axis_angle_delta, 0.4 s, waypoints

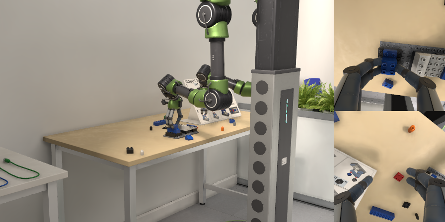R 420 -162 883, 0 0 -100, -58 82 0, 74, tips 0 -46 145, 12 45 146, -12 45 146. L 392 134 845, 1 4 -100, 5 -100 -4, 25, tips 0 19 143, 12 -22 146, -12 -23 146. Base. Camera -1076 1775 1310, 67 -72 -17, -73 -68 0

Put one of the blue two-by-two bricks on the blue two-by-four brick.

right position: 0.0 0.0 0.1; rotation: -0.04 0.40 0.91 0.9; thumb: 0.0 0.0 0.0; index: 0.0 0.0 0.0; middle: 0.0 0.0 0.0
left position: 0.0 0.1 0.1; rotation: -0.66 0.62 -0.42 0.9; gripper: 2.6; thumb: 0.0 0.2 0.0; index: 0.0 -0.2 0.0; middle: 0.0 -0.2 0.0
base: 0.0 0.0 0.0
